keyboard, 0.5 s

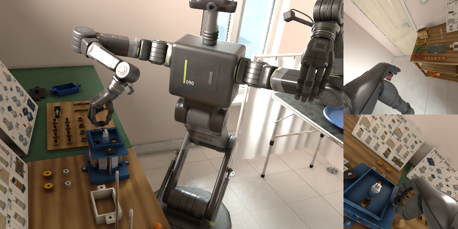R -217 659 1123, 0 100 0, -94 0 -35, 21, tips 15 28 124, 24 64 125, 7 64 125, -10 43 56, -22 41 50. L 388 339 840, 0 100 0, 40 0 91, 96, tips 15 12 123, 21 -106 124, 4 -106 125, -13 -107 122, -28 -104 102. Base. Camera 816, 4 47 88, 100 -8 0

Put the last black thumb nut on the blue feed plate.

R> f1 x15 thumb 1 1 -1
